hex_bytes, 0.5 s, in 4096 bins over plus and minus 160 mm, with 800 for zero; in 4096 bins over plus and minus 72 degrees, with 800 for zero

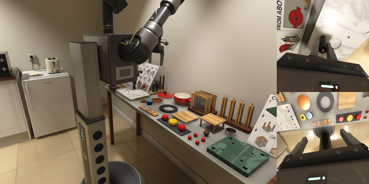R 123 205 1211, 0 100 0, 61 0 -80, 110. L -43 498 1670, 0 100 0, -69 0 -72, 24. Base. Camera 587, 0 33 94, 100 0 0

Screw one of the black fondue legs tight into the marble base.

8008008008008008000008008008027FF800B33FFF800800800
